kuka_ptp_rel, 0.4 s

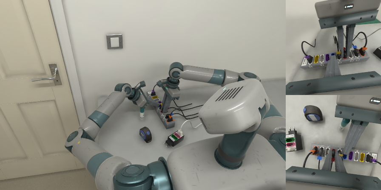R joints 82 26 -84 92 88 -84 149, 629 -58 876, -2 17 -99, 99 12 0, 13. L joints 58 26 -57 88 89 -62 -38, 676 -30 877, 10 -77 -63, -99 -12 -1, 0. Torso joints 653. Base. Camera -206 301 1741, 74 -20 -65, -25 -97 2

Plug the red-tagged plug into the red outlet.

R: PTP_REL {A1 1.29, A2 0.66, A3 0.96, A4 1.40, A5 1.03, A6 -1.24, A7 0.82}
R: GRIP(27.5)
L: PTP_REL {A1 -0.04, A2 0.21, A3 -0.02, A4 0.64, A5 -0.22, A6 0.09, A7 0.42}
L: GRIP(0.2)
